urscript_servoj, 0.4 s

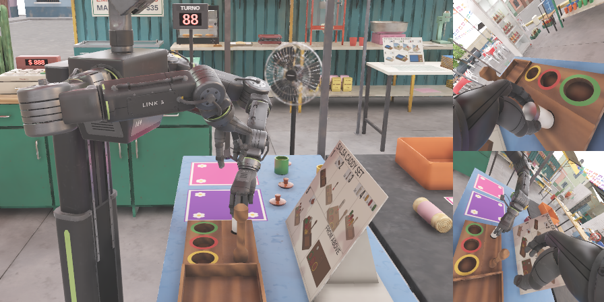R joints 110 74 -102 111 119 -64 -37, 451 -252 321, 0 0 -100, 34 94 0, 44, tips 13 11 104, 20 67 105, 5 68 105, -8 34 56, -17 33 50. L joints 73 29 -100 105 80 -41 -16, 406 -35 95, -1 1 -100, 0 100 1, 29, tips 12 -17 104, 20 -59 105, 5 -58 105, -8 -36 47, -18 -35 43. Torso joints 818. Base. Camera 768 -1231 670, -30 90 -31, 95 31 0
servoj([1.9123, 1.2909, -1.7736, 1.9411, 2.0750, -1.1185, -0.6492]) # right
rq_move(115) # right
set_thumb([0.013, 0.011, 0.104]) # right
set_index([0.020, 0.067, 0.105]) # right
set_middle([0.005, 0.068, 0.105]) # right
set_ring([-0.008, 0.034, 0.056]) # right
set_little([-0.017, 0.033, 0.050]) # right
servoj([1.2781, 0.4998, -1.7526, 1.8252, 1.4041, -0.7143, -0.2775]) # left
rq_move(163) # left
set_thumb([0.012, -0.017, 0.104]) # left
set_index([0.020, -0.059, 0.105]) # left
set_middle([0.005, -0.058, 0.105]) # left
set_ring([-0.008, -0.036, 0.047]) # left
set_little([-0.018, -0.035, 0.043]) # left
set_torso([0.818])
set_base([0.000, 0.000, 0.0000])

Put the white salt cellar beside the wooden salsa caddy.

rq_move(114) # right
set_thumb([0.012, 0.010, 0.104]) # right
set_ring([-0.008, 0.034, 0.055]) # right
servoj([1.2726, 0.4892, -1.7538, 1.8149, 1.3987, -0.7116, -0.2754]) # left
rq_move(211) # left
set_thumb([0.013, -0.037, 0.099]) # left
set_index([0.019, -0.048, 0.103]) # left
set_middle([0.004, -0.049, 0.102]) # left
set_ring([-0.008, -0.035, 0.047]) # left
set_little([-0.018, -0.034, 0.044]) # left
set_base([0.000, 0.000, 0.0003])
